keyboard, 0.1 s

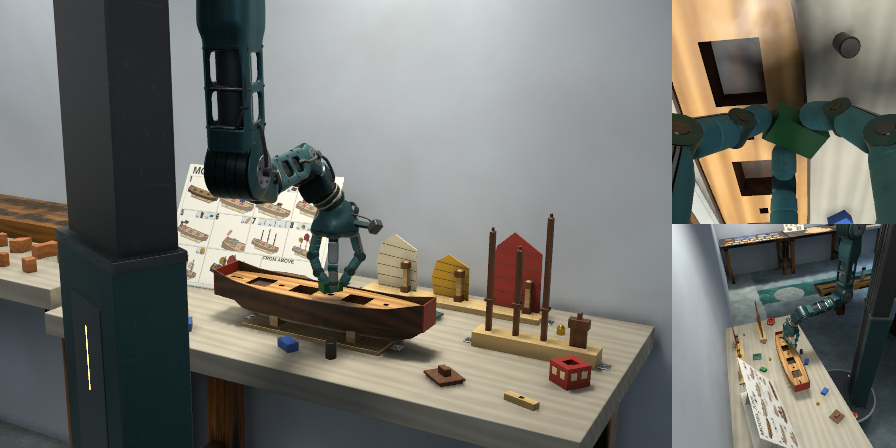R 0 507 1622, 0 100 0, -90 0 -43, 25, tips 0 -19 151, 19 11 152, -19 11 152. Base. Camera 1377, 0 24 97, 100 0 0

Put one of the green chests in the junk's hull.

> a5 w8 q4 x15
